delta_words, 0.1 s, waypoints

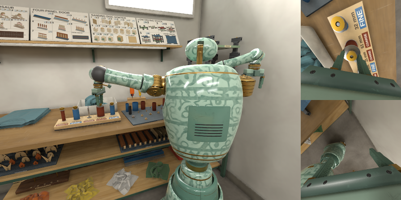R 704 178 1006, 0 100 0, 100 0 -7, 110. L -391 307 1069, -1 100 0, -23 0 -97, 38. Base. Camera 445, 0 26 97, 100 1 0

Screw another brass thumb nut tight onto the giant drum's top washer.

R right 0 L near 1 ccw 29 open 1 B500500500
